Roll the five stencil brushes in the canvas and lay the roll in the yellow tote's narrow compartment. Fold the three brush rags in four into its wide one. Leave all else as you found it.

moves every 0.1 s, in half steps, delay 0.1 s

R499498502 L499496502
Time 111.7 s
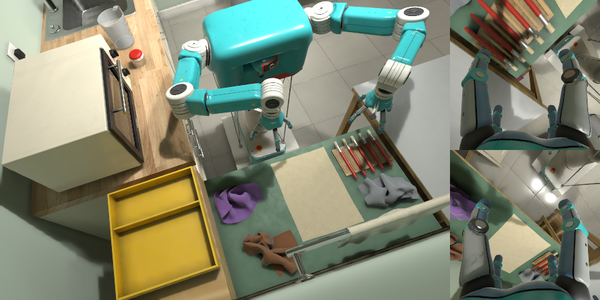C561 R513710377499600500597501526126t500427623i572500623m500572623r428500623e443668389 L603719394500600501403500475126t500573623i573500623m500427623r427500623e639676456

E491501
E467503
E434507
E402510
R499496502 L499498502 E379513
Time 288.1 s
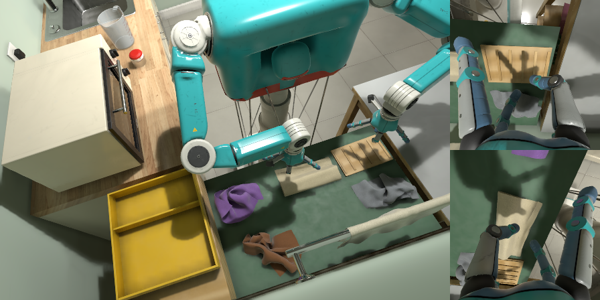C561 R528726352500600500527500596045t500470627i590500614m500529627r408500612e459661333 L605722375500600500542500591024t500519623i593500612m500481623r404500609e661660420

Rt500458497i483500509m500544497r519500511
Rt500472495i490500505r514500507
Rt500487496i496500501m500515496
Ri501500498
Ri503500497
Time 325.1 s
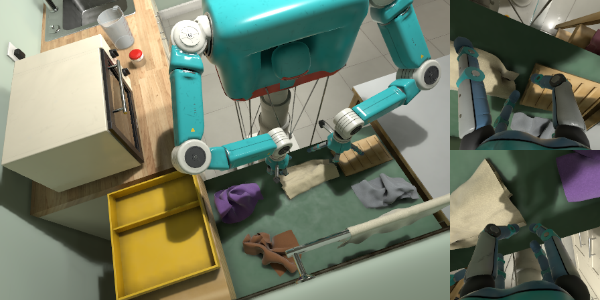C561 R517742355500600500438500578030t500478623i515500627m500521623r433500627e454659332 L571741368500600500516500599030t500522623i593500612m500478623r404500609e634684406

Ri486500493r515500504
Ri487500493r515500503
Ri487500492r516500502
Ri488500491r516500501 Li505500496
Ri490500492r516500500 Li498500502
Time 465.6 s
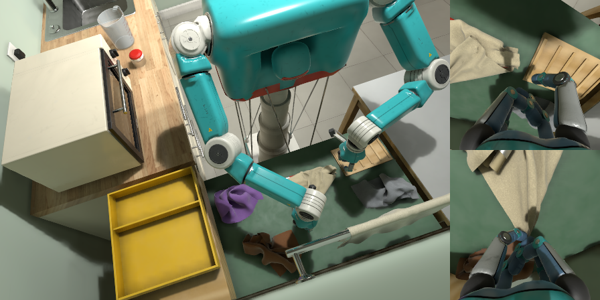C561 R534742304500600500542500409000t500496620i483500578m500509622r511500601e475672343 L578733355500600500508500600033t500525622i482500577m500480623r511500598e635679399

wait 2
L496496499498508500500
L492496498500518500500t500501501
L490498499500522500500
L490498499500522500500t500502501
L488498499500522500500
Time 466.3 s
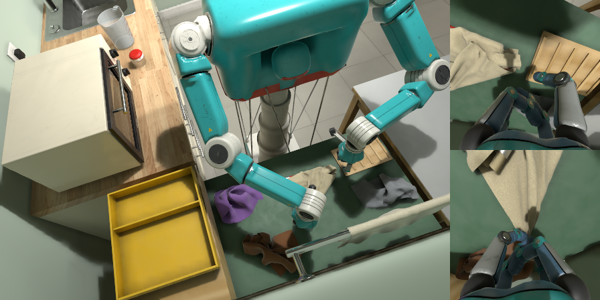C561 R534742304500600500542500409000t500496620i483500578m500509622r511500601e475672343 L576733354500600500521500598034t500527623i482500577m500480623r511500598e635677397

L486498498500524500500t500501500e496488483
L486496498500526500500
L488496497500528500500
L486498497500528500500
L486498498500530500500
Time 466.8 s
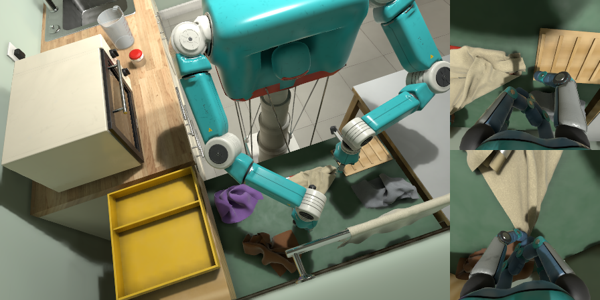C561 R534742304500600500542500409000t500496620i483500578m500509622r511500601e475672343 L573733353500600500544500590035t500528623i482500577m500480623r511500598e633675393

L484496498500532500500
L483496496500534500500
L483498496500536500500
L482498497500536500500
L482498497500536500500
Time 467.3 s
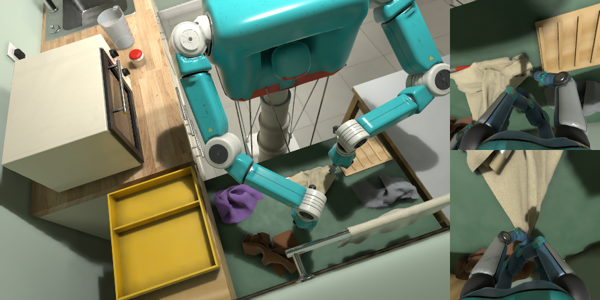C561 R534742304500600500542500409000t500496620i483500578m500509622r511500601e475672343 L568733352500600500571500571035t500528623i482500577m500480623r511500598e631672388

L481496495500536500500
L481498495500536500500
L481498495500536500500
L482498497500536500500
L482500497500534500500
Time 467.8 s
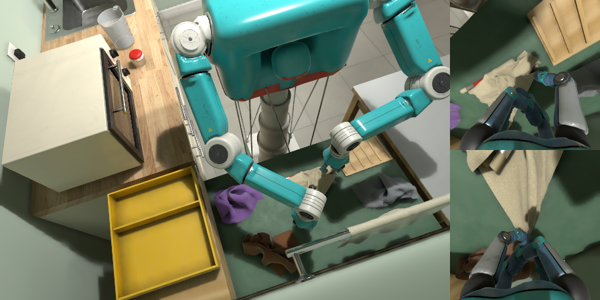C561 R534742304500600500542500409000t500496620i483500578m500509622r511500601e475672343 L563733351500600500591500542035t500528623i482500577m500480623r511500598e627670383

L483502496500532500500
L483500496500530500500
L483500496500530500500
L485502496500528500500
L486500497500526500500
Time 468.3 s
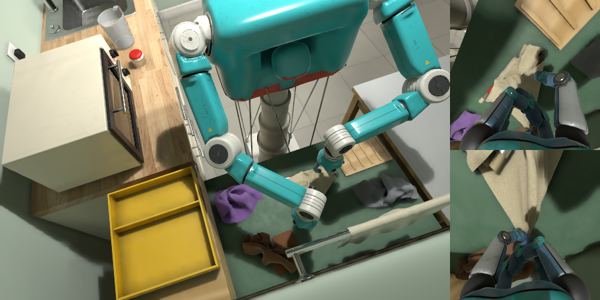C561 R534742304500600500542500409000t500496620i483500578m500509622r511500601e475672343 L558735349500600500599500510035t500528623i482500577m500480623r511500598e623668379

L486500498500524500500
L486502498500522500500
L488502497500522500500
L488500497500522500500
L490500498500518500500
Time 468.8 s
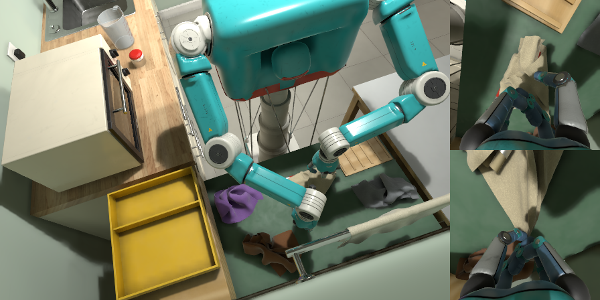C561 R534742304500600500542500409000t500496620i483500578m500509622r511500601e475672343 L555735348500600500600500490035t500528623i482500577m500480623r511500598e620667377

L494498500500510500500
L498498501
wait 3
Lt500497500m500497500
hold
Lt500497500
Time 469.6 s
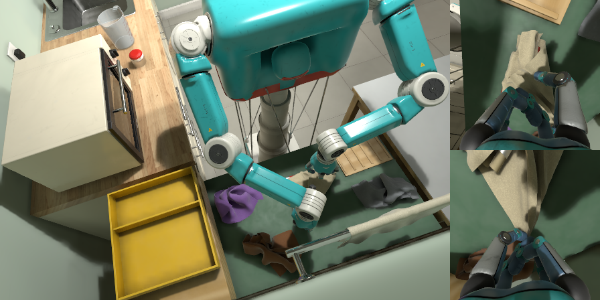C561 R534742304500600500542500409000t500496620i483500578m500509622r511500601e475672343 L554736348500600500599500483035t500527623i482500577m500479623r511500598e619666376

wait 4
Lt500499500
Lt500498499
hold
Lt500498499
hold
hold
Lt500499499
L496500501499502498500
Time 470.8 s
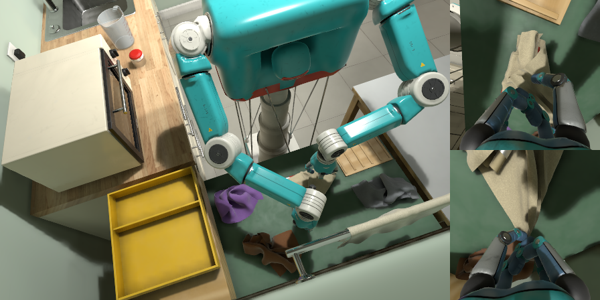C561 R534742304500600500542500409000t500496620i483500578m500509622r511500601e475672343 L554736348500600500599500484032t500522622i482500577m500477623r511500598e619666376

L487506503497506495500t500499499
L481510503498508493500
L479514503498508491500
L483516502499508489500
L489518501499508489500t500499499
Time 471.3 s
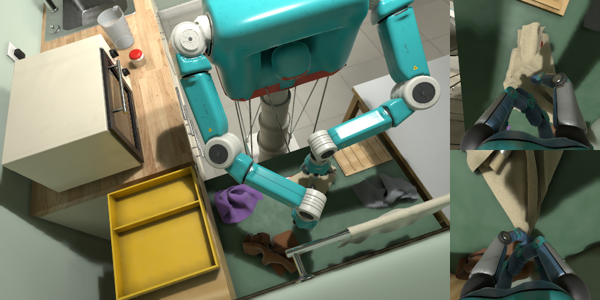C561 R534742304500600500542500409000t500496620i483500578m500509622r511500601e475672343 L550740348507600499597493477031t500521621i482500577m500477623r511500598e612668375

L494516500498506493500
L495514503
L497512503
L500510502
L500506500
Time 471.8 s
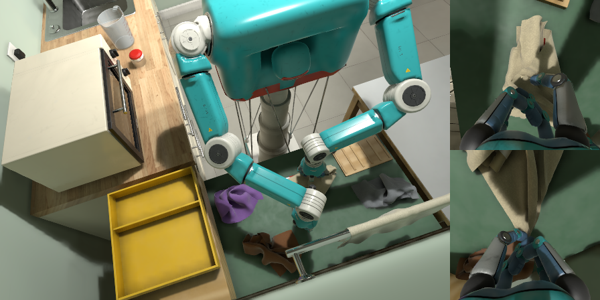C561 R534742304500600500542500409000t500496620i483500578m500509622r511500601e475672343 L549744348510599498596490475030t500520620i482500577m500477623r511500598e608669375

hold
L500498502
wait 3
Lt500497503m500504501
hold
Lt500497503
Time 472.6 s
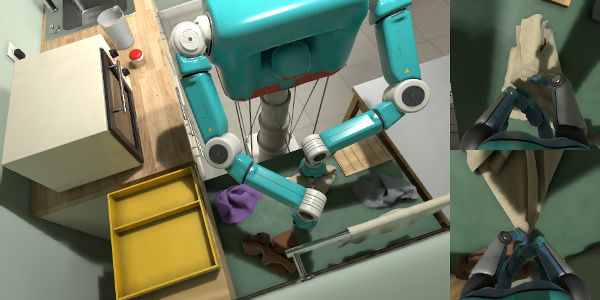C561 R534742304500600500542500409000t500496620i483500578m500509622r511500601e475672343 L549744348510600497596490474027t500519622i482500577m500478624r511500598e608669375

Lt500494500m500505499
Lt500492498m500506499
Lt500491498m500506499
Lt500491498m500505499
Lt500492497m500506498
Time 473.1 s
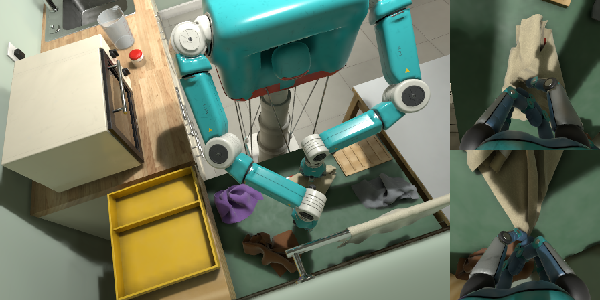C561 R534742304500600500542500409000t500496620i483500578m500509622r511500601e475672343 L549744348510600497596490475010t500508621i482500577m500485623r511500598e608669375

Lt500491497m500506498
Lt500491496m500506498
Lt500494496m500506498
Lt500497498
Lt500498499
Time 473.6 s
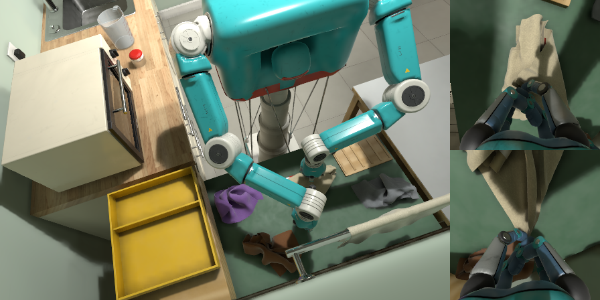C561 R534742304500600500542500409000t500496620i483500578m500509622r511500601e475672343 L549744348510600497596490475000t500501619i482500577m500489622r511500598e608669375

Lt500498498m500506497
L500496502m500507497
L500490502t500498498
L502486500t500497498
L504482499
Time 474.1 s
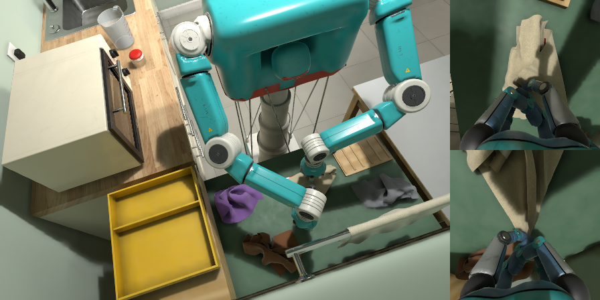C561 R534742304500600500542500409000t500496620i483500578m500509622r511500601e475672343 L549743348510600497596490474000t500502619i482500577m500490622r511500598e609669375

L504480499m500507497
L506478500
L509478498501502502500
L511476497502510507500
L516476494502516509500t500496497
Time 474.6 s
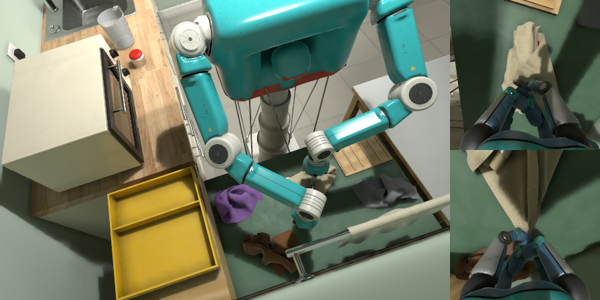C561 R534742304500600500542500409000t500496620i483500578m500509622r511500601e475672343 L551738347507600498595493471000t500502619i482500577m500490623r511500598e613666374

L518478492504516509500
L518480492504516507500
L516482494502514507500t500495497
L511486497500510506500
L507492498
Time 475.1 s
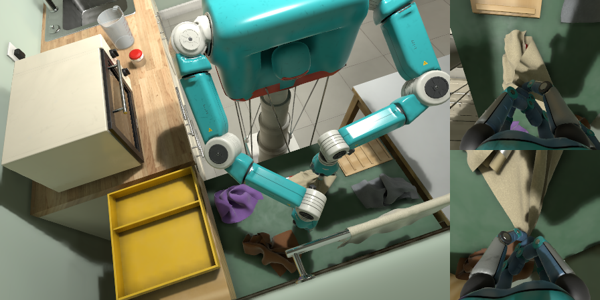C561 R534742304500600500542500409000t500496620i483500578m500509622r511500601e475672343 L555733345500600500591500458000t500502619i482500577m500490623r511500598e620662374

hold
hold
Lt500497497
L504494501500504500500t500497498
L514490495500512500500
L521488489500518500500m500507496
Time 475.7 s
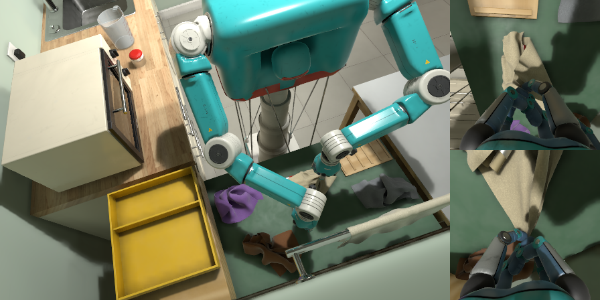C561 R534742304500600500542500409000t500496620i483500578m500509622r511500601e475672343 L556733345499600500590501456000t500503619i482500577m500490623r511500598e621661374

L524488488500522500500
L524488486500524498500
L525490484500526498500
L525492482500530500500
L528492480500532500500
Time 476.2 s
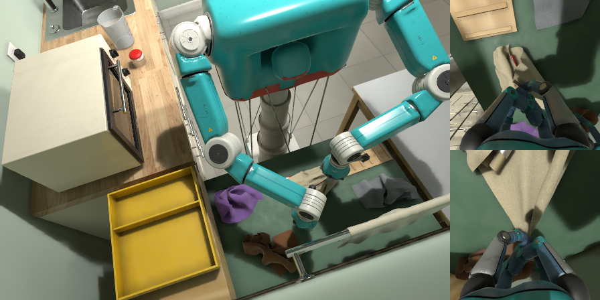C561 R534742304500600500542500409000t500496620i483500578m500509622r511500601e475672343 L563730340500600500577500436000t500502619i482500577m500490623r511500598e625657374

L531496477500532500500
R497498503 L529500475500530500500
L528506472500528500500
R497498503 L528512470500528500500t500496497
R499500504 L526516472500528500500
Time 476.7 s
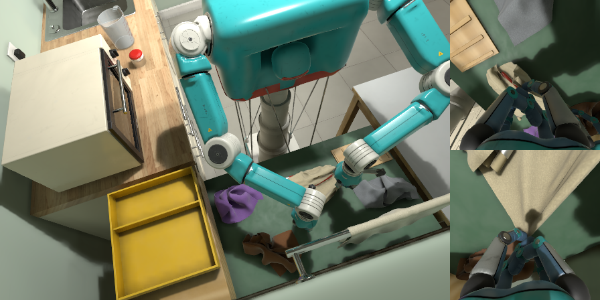C561 R534742304500600500542500409000t500496620i483500578m500509622r511500601e474672343 L571731333500600501556501417000t500502619i482500577m500490623r511500598e627654373

L522518473498526500500
R498500501 L517520475498522500500t500495497
R498500501500502500500 L514520479500514500500
R498500501500506500500 L511520482500508500500
R500500502500506500500 L510520486500506500500
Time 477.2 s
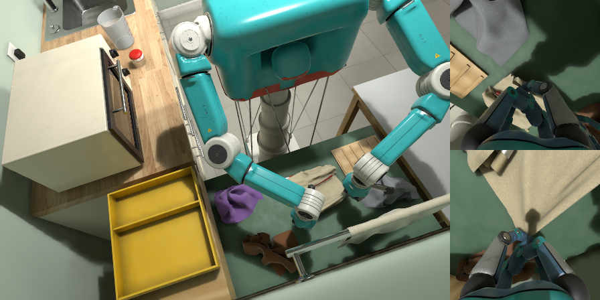C561 R533743305500600500541500409000t500496620i483500578m500509622r511500601e474673343 L576738325500600501538501408000t500502619i482500577m500490623r511500598e624656373

R499500504500504500500 L507520487498504500500
R499500504500504500500 L505520489498504500500t500497498m500507497
L504514493
L502506499
hold
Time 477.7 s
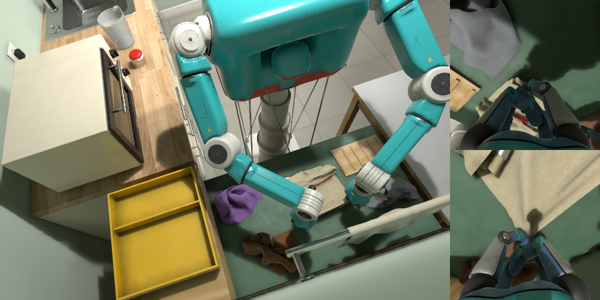C561 R533744305500600501537501407000t500496620i483500578m500509622r511500601e474673343 L578743322500600500535500406000t500502619i482500577m500490623r511500598e621659373

Lm500507496
hold
hold
hold
hold
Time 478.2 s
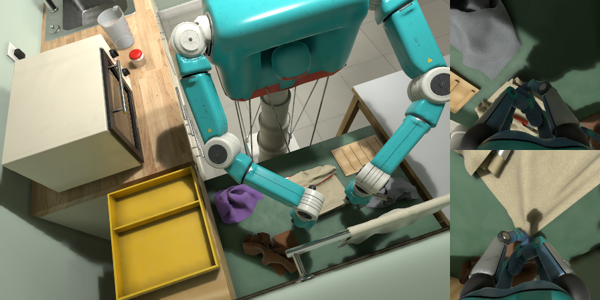C561 R533744305500600501538501407000t500496620i483500578m500509622r511500601e474673343 L578743322500600500535500406000t500502619i482500577m500490623r511500598e621659373

hold
hold
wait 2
Lt500496497
hold
Lm500507497
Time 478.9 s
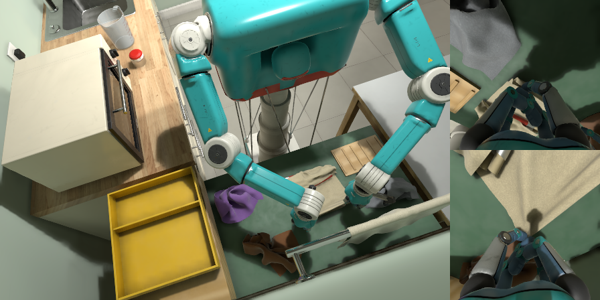C561 R533744305500600501538501407000t500496620i483500578m500509622r511500601e474673343 L578743322500600500535500406000t500502618i482500577m500490623r511500598e621659373

Lt500495497
hold
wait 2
Lt500497498
hold
Rt500507495
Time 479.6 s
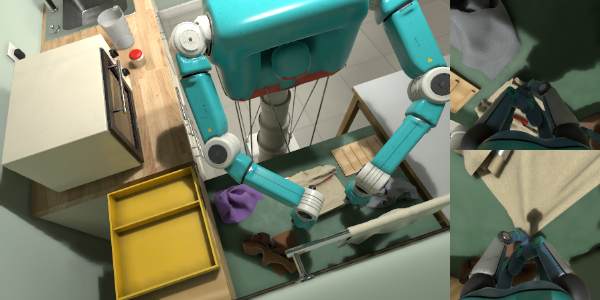C561 R533744305500600501538501407000t500496620i483500578m500509622r511500601e474673343 L578743322500600500535500406000t500502619i482500577m500490623r511500598e621659373

Lt500497498
hold
Rt500507496
hold
Rt500507495
Rt500506496
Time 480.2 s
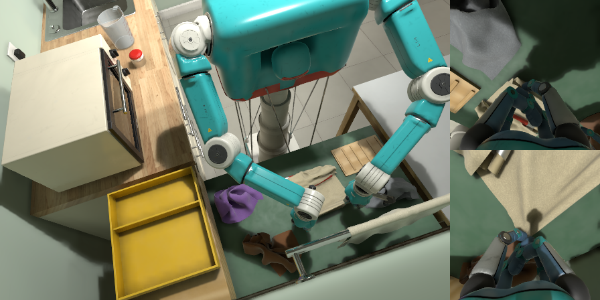C561 R533744305500600501538501407000t500496621i483500578m500509622r511500601e474673343 L578743322500600500535500406000t500502619i482500577m500490623r511500598e621659373

hold
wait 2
Lm500508496
hold
Lt500496497
hold
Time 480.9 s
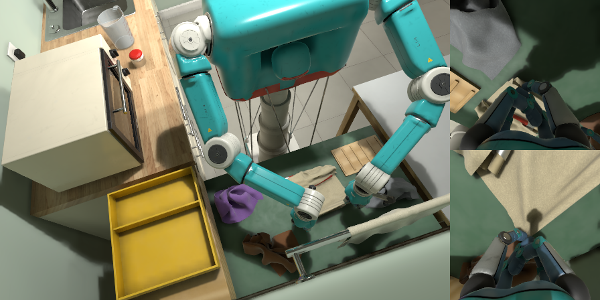C561 R533744305500600501538501407000t500496621i483500578m500509622r511500601e474673343 L578743322500600500535500406000t500502619i482500577m500490623r511500598e621659373

hold
Rt500507495 Lt500495497
hold
hold
Lt500497498
hold
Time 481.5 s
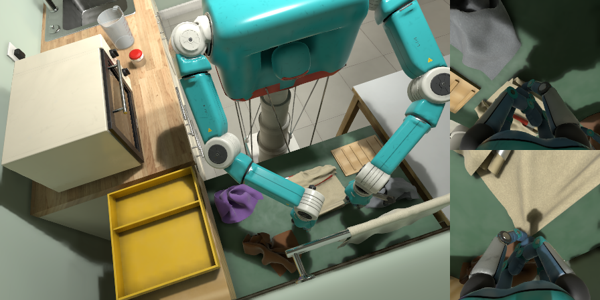C561 R533744305500600501538501407000t500496620i483500578m500509622r511500601e474673343 L578743322500600500535500406000t500502619i482500577m500490623r511500598e621659373

hold
Lt500497498
hold
Rt500506496
Rt500507496
Rt500507495
hold
